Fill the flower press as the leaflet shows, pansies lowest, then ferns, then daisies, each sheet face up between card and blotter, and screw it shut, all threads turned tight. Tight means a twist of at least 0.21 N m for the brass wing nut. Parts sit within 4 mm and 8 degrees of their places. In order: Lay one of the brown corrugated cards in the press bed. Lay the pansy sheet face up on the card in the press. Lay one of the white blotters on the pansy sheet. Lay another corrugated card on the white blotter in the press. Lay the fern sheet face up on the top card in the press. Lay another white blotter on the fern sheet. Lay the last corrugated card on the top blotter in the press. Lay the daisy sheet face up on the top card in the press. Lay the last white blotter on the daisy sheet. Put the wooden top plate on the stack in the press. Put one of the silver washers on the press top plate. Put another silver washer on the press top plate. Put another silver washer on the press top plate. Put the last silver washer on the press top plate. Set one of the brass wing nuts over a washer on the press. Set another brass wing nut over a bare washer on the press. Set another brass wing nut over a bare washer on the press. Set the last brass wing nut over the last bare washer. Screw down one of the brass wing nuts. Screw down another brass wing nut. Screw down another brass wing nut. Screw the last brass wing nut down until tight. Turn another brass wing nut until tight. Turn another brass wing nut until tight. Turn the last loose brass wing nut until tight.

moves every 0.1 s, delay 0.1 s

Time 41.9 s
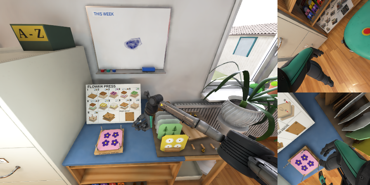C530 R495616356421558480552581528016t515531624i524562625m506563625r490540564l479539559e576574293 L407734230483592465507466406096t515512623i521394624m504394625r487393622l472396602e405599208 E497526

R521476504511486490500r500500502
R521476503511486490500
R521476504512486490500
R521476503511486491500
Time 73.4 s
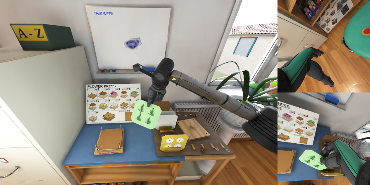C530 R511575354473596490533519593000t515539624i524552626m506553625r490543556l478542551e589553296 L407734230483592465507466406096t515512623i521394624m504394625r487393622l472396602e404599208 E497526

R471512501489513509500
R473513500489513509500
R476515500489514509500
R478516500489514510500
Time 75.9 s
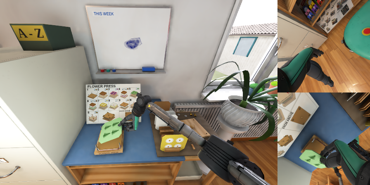C530 R474613353411544491543590505000t515539624i524552626m506553625r490543556l478542551e563580293 L407734230483592465507466406096t515512623i521394624m504394625r487393622l472396602e404599208 E497526

R491524498497503499500
R490521499t502515495m500495498
R492521499
R495521499
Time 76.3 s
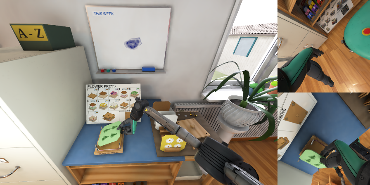C530 R471621353411544492544590500000t515539624i524552626m506553625r490543556l478542551e559581292 L407734230483592465507466406096t515512623i521394624m504394625r487393622l472396602e404599208 E497526

R501520499
R505519500
R505517500
R503514500
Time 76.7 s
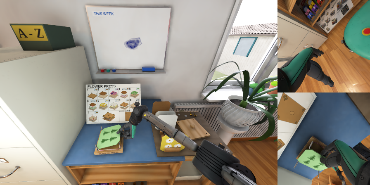C530 R470629353411544492544590500000t515540624i524552626m507553626r490543556l478542551e558583291 L407734230483592465507466406096t515512623i521394624m504394625r487393622l472396602e404599208 E497526

R501508500
R501503500
hold
hold
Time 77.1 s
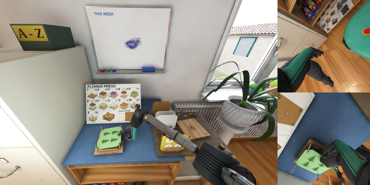C530 R471633353410544492544590500000t515540624i524552626m507553626r490543556l478542551e557584291 L406734230483592465507466406096t515512623i521394624m504394625r487393622l472396602e404599208 E497526

Rt502511496i498493497m499496497
R500499500t501504499i499498499m500498499
R502497500t500499500i500501500m500501500
R505496501t500499500i500501500m500501500
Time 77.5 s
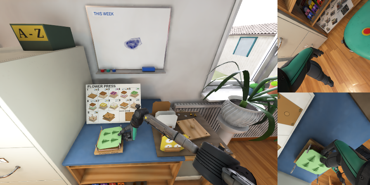C530 R471633353411544492544590500000t515539624i524553626m507554626r490543556l478542551e558584290 L407734230483592465507466406096t515512623i521394624m504394625r487393622l472396602e404599208 E497526

R510496502t500498500i500502500m500502500
R514496502t500498500i500502500m500502500e508503497
R518496501t500495500i500507500m500506500r500499501l500499501
R522493502t500493500i500508500m500507500r500499502
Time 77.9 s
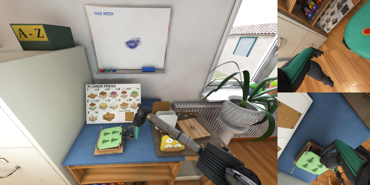C530 R475632354411544492544590500005t515537625i524556626m507557626r490543556l478542551e560584290 L406734230483592465507466406096t515512623i521394624m504394625r487393622l472396602e404599208 E497526

R528482503501498499500t500495500r500498506l501498505
R532470503503496498500r500499504l501499504
R530470502506492495500r500498507l501499506
R525477501509488492500
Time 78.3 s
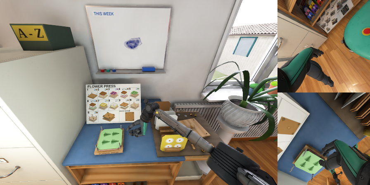C530 R487623354412546491546589505017t515531625i524563626m507563626r490541561l478540555e569583289 L407734230483592465507466406096t515512623i521394624m504394625r487393622l472396602e404599208 E497526

R521482500510486491500i500500499r500499504l500499504
R519483500510486491500r500500502l500500502
R519484500510486491500l500500501
R518484500511486491500
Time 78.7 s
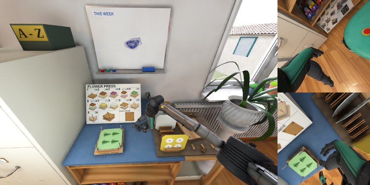C530 R496617354421559483554580526017t515531625i524563625m507563626r490540566l478539559e576578291 L407734230483592465507466406096t515512623i521394624m504394625r487393622l472396602e404599208 E497526

R519484500511486491500
R519485499510486490500
R519485499510487490500
R518484499511487491500
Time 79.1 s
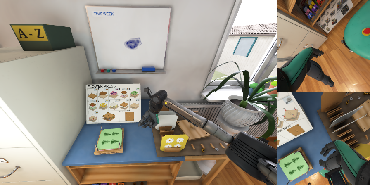C530 R505611354434572478557567548018t515531625i524563625m507563626r490540566l478539559e582574291 L407734230483592465507466406096t515512623i521394624m504394625r487393622l472396602e404599208 E497526

R519484500511486491500
R519485500510486491500
R519485500510486491500
R518486500510486491500
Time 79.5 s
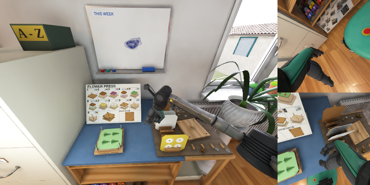C530 R513605354448583479553551568018t515531625i524563625m507563626r490540566l478539559e588569291 L407734230483592465507466406096t515512623i521394624m504394625r487393622l472396602e404599208 E497526

R519487502511487490500
R519488503511487491500
R519489503511486491500
R519489505511486491500
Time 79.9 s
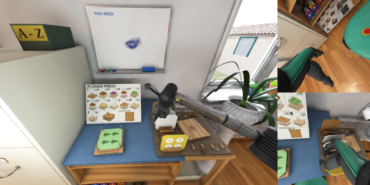C530 R521601355463591484544533584018t515531625i524563625m507563626r490540566l478539559e594565289 L407734230483592465507466406096t515512623i521394624m504394625r487393622l472396602e404599208 E497526

R520491507510487490500
R520493508510487491500
R521495511511486491500
R521496513511486491500
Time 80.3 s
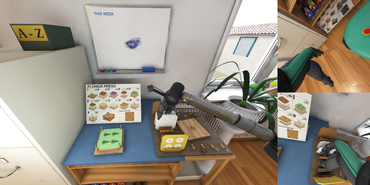C530 R530598358478597492530514594018t515531625i524563625m507563626r490540566l478539559e600561286 L407734230483592465507466406096t515512623i521394624m504394625r487393622l472396602e404599208 E497526

R521498517511487491500
R521500520511487491500
R522502522511486491500
R522504521510487491500
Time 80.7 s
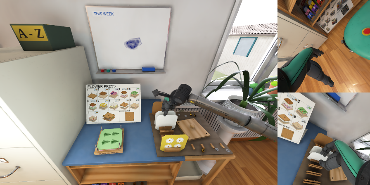C530 R539597366491599504511497599018t515531625i524563625m507563626r490540566l478539559e605559283 L407734230483592465507466406096t515512623i521394624m504394625r487393622l472396602e404599208 E497526

R519509517509489492500
R513513512507492494500
R507509507
hold
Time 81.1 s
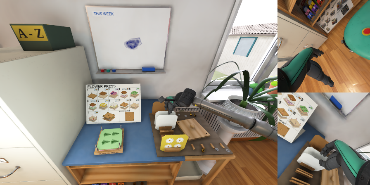C530 R546601373500599515496485599018t515531625i524563625m507563626r490540566l478539559e607559280 L406734230483592465507466406096t515512623i521394624m504394625r487393622l472396602e404599208 E497526

R500500500
hold
hold
hold
R500507500
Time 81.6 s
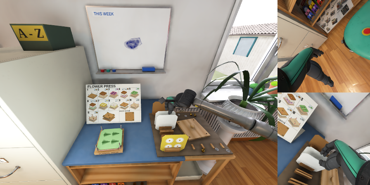C530 R546601373499599515496485599018t515531625i524563625m507563626r490540566l478539559e607559279 L407734230483592465507466406096t515512623i521394624m504394625r487393622l472396602e404599208 E497526

R499514500501499500500
R499520500
R499519500
R499517499
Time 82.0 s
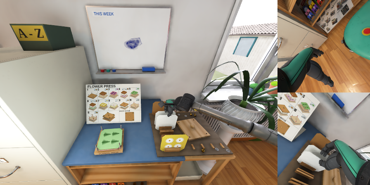C530 R546607373499599516495484599018t515531625i524563625m507563626r490540566l478539559e607561279 L407734230483592465507466406096t515512623i521394624m504394625r487393622l472396602e404599208 E497526

R500513499
R500508500
R500503500
hold
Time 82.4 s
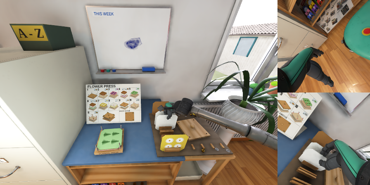C530 R545612373499599516495484599018t515531625i524563625m507563626r490540566l478539559e607563279 L407734230483592465507466406096t515512623i521394624m504394625r487393622l472396602e404599208 E497526

hold
Rt500506500i500496500m499494499
hold
Rt500506500i500496501m500494500
Rt500505500i500496500m500495500
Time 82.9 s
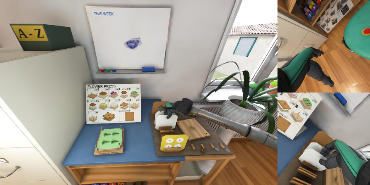C530 R545612373499599516495484599009t515536625i524560625m506558625r490540566l478539559e607563279 L407734230483592465507466406096t515512623i521394624m504394625r487393622l472396602e404599208 E497526

Rt500505500i500495500m500495500
Rt500505500i500494500m500494500
Ri500495500m500498500
Rt500504499i499499500m500498499
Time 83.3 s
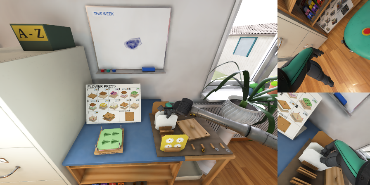C530 R545612373499599516495484599000t515539625i524555626m506554626r490540566l478539559e607563279 L407734230483592465507466406096t515512623i521394624m504394625r487393622l472396602e404599208 E497526

Rt501510496i499498498m500496497r500500499l501500499
Rt502515494i498495497m499493496r500500497l501500497
R500493500t502516494i498494497m499492496
R500482500r500500497
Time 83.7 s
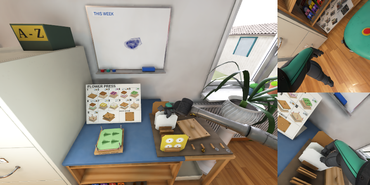C530 R546612373499599516495484599000t515541624i524554625m506554626r490540564l479539558e607563279 L407734230483592465507466406096t515512623i521394624m504394625r487393622l472396602e404599208 E497526

R500469500t501514495i499494498r500500497l500500498
R500461500l500500498
R499454501r500500497l501501498
R500448501r500500497l501501498
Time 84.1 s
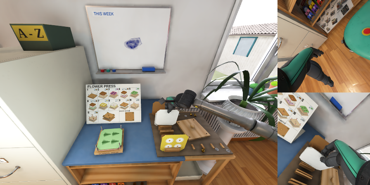C530 R546599373499599516495484599000t515542624i524554625m506553626r490540561l479539555e608560279 L407734230483592465507466406096t515512623i521394624m504394625r487393622l472396602e404599208 E497526

R499444500499500501500
R498443499499501501500r500501498l500500498
R492455498496504503500
R483476497493509506500
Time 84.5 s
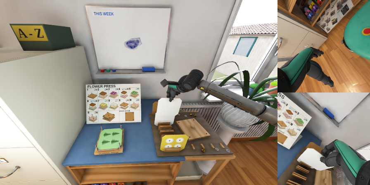C530 R545577372498599516497484599000t515542624i524554625m506553626r491540558l479540553e607553282 L406734230483592465507466406096t515512623i521394624m504394625r487393622l472396602e404599208 E497526

R476497495490512509500r499501499l500501499
R475509495489513509500
R475513495489513509500
R476514494489514509500r500501499l500501499
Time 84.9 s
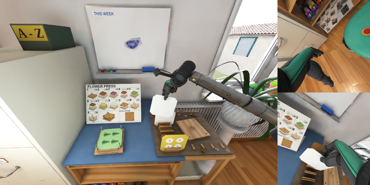C530 R536576370488599503514499599000t515542624i524554625m506553626r490541557l479541552e601551288 L407734230483592465507466406096t515512623i521394624m504394625r487393622l472396602e404599208 E497526

R476514494489514509500
R475515494489513509500e479511511
R475515494489513510500
R475515494489513510500
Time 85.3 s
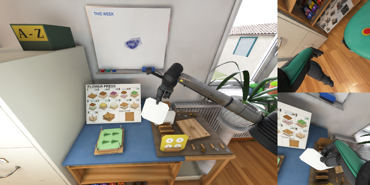C530 R525582367475596491531517593000t515542624i524554625m506553626r490542556l478542551e593555293 L406734230483592465507466406096t515512623i521394624m504394625r487393622l472396602e404599208 E497526

R476514494489513509500
R476514494489513509500
R476514493489514509500
R476515493489514509500
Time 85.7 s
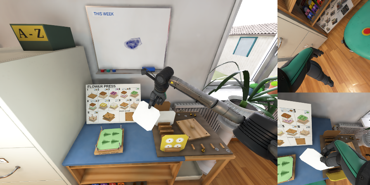C530 R515587364460590482544536582000t515542624i524554625m506553626r490542556l478542551e585558296 L407734230483592465507466406096t515512623i521394624m504394625r487393622l472396602e404599208 E497526

R476515493490513510500
R476515493490513510500
R476515493489513510500
R475514493489513509500
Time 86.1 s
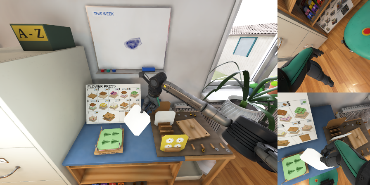C530 R504593361444580479552554566000t515542624i524554625m506553626r490542556l478542551e579563297 L407734230483592465507466406096t515512623i521394624m504394625r487393622l472396602e404599208 E497526

R475515493489513509500
R476515493490514509500
R476516493489514510500
R476515493489513510500
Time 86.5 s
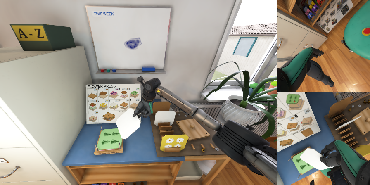C530 R493599359430569479555570546000t515542624i524554625m506553625r490542556l478542551e573567298 L407734230483592465507466406096t515512623i521394624m504394625r487393622l472396602e405599208 E497526

R475515492489513510500i499495498m499492495r500501499
R475515492490513509500
R476516492490513509500
R475516491489513509500e486518493
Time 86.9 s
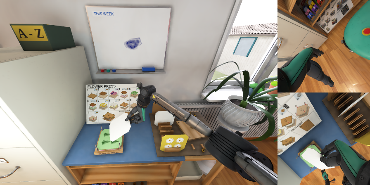C530 R483605356419556483551582524000t515541624i524554625m505553625r490543556l478542551e568573296 L407734230483592465507466406096t515512623i521394624m504394625r487393622l472396602e404599208 E497526

R478518492490512509500
R483521494493510507500
R490518497496506504500
R496510498
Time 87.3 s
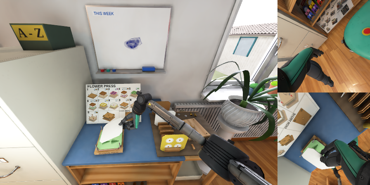C530 R474612353411545490544590506000t515541624i524554625m505553625r490543556l478542551e563579293 L407734229483592465507466406096t515512623i521394624m504394625r487393622l472396602e404598208 E497526

hold
R501500500500500500500
hold
hold
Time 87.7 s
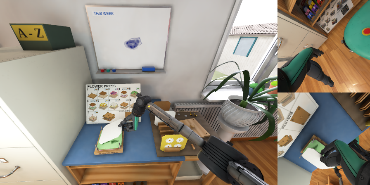C530 R474613353411544491544590505000t515541624i524554625m505553625r490543556l478542551e562580293 L407734230483592465507466406096t515512623i521394624m504394625r487393622l472396602e404598208 E497526

hold
R495507500504500501500
R490515500507500501500t500514495i499494498m500493497
R487521498506499500500
R488520499504500500500
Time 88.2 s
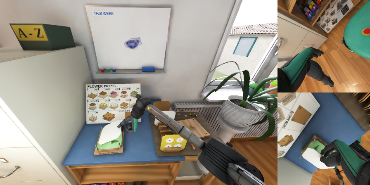C530 R472616353410544493543590509000t515541624i524554625m505553625r490543556l478542551e562582292 L406734230483592465507466406096t515512623i521394624m504394625r487393622l472396602e404598208 E497526

R491521499
R496521499
R501521500
R504520500
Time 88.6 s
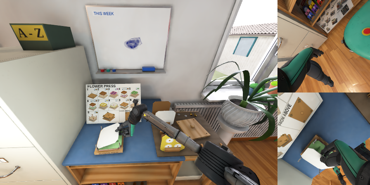C530 R468625353410544494543590512000t514541624i524554625m505553625r490543556l478542551e560584290 L407734230483592465507466406096t515512623i521394624m504394625r487393622l472396602e404598208 E497526

R504518500
R502514500
R501508500
hold
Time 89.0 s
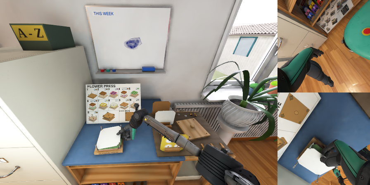C530 R469631353410543494542590512000t514541625i524554625m505552625r490543556l478542551e559586289 L406734230483592465507466406096t515512623i521394624m504394625r487393622l472396602e404598208 E497526

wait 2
Rt500508497i499498499m500498498
R500503499t500501500i500501500m500501500
R502501500t500499500
R506500500t500499500i500502500m500503500
R511499501t500499499i500503500m500504500
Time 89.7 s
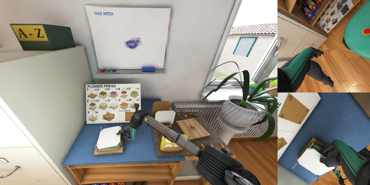C530 R470632353410543494543590512000t514538625i524554625m505551625r490543556l478542551e560586289 L407734230483592465507466406096t515512623i521394624m504394625r487393622l472396602e404598208 E497526

R517498502500500500500t500499499i500503500m500505500
R520496502t500492499i500508500m500509500r500499504l500499503
R522494502t500493500i500506500r500499503
R527482504501498499500r500498507l501498506e518497498
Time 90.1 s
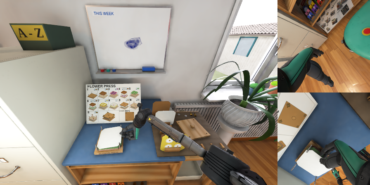C530 R476631354410544495543590512007t514536624i524559625m505557625r490543556l478542551e564586288 L407734230483592465507466406096t515512623i521394624m504394625r487393622l472396602e404598208 E497526

R532470509503497498500m501502500r500499504l500499503
R532466515506493495500t501500500l500500503
R528470520508489491500r500500502l500500502
R524473522510486489500m500500501
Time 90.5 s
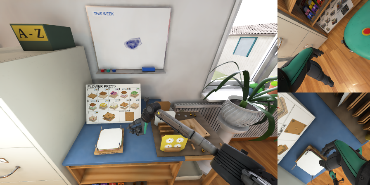C530 R488622357412547492545587518017t514530624i524563625m506563625r490541562l478540556e572583289 L407734230483592465507466406096t515512623i521394624m504394625r487393622l472396602e404599208 E497526

R521475522511486489500r500500502
R521476522511486490500r500500502l500500501
R521476522511486490500
R521477522511486489500
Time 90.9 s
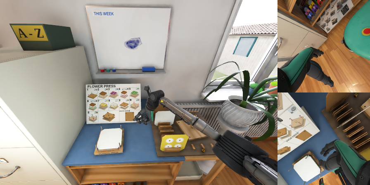C530 R497612366422561484552576540017t515531624i524563625m506563626r490541564l478540558e573573294 L407734230483592465507466406096t515512623i521394624m504394625r487393622l472396602e404599208 E497526

R521476522511487489500r500499501l501499501
R520476521511487489500
R521477521511487489500
R521478521511486489500
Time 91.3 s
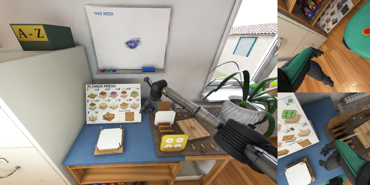C530 R506603374436575481552560561017t515531624i524563625m506563626r490540566l479539559e574565298 L407734230483592465507466406096t515512623i521394624m504394625r487393622l472396602e404599208 E497526

R521479521511487489500
R521480521511487490500
R520482521511487490500
R521484521511486489500
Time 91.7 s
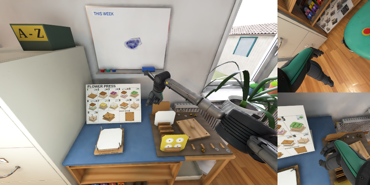C530 R515595383452586483547542578017t515531624i524563625m506563626r490540566l479539560e574558300 L407734230483592465507466406096t515512623i521394624m504394625r487393622l472396602e404599208 E497526

R520487520511486489500
R521490520511487489500
R520492520511487490500
R521496520511487490500
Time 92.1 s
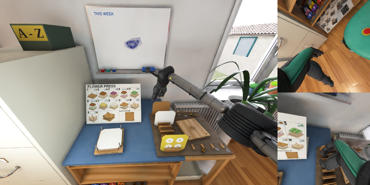C530 R525590392468594489535522591017t515531624i524563625m506563626r490540566l479539560e575553301 L407734230483592465507466406096t515512623i521394624m504394625r487393622l472396602e404599208 E497526

R521500520512487490500
R521507519512486489500
R521514519511486489500
R521518519511487489500
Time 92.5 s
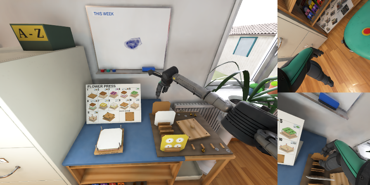C530 R534590400484599500518503598017t515531624i524563625m506563626r490540566l479539560e577552301 L407734230483592465507466406096t515512623i521394624m504394625r487393622l472396602e404599208 E497526

R521519519511487490500
R517521515509489492500
R513522511507492494500
R506515506
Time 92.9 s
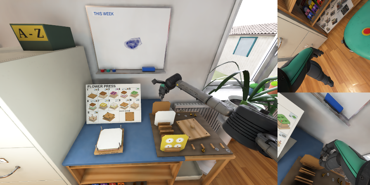C530 R542597408497599512500488599017t515531624i524563625m506563626r490540566l479539560e578555300 L407734230483592465507466406096t515512623i521394624m504394625r487393622l472396602e404599208 E497526

R502506502502499499500
hold
hold
hold
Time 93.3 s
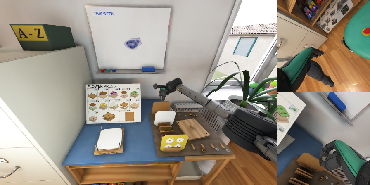C530 R544601410499599516496484599017t515531624i524563625m506563626r490540566l479539560e578557300 L407734230483592465507466406096t515512623i521394624m504394625r487393622l472396602e404599208 E497526

R500507502
R501514503
R500519502
R500518501
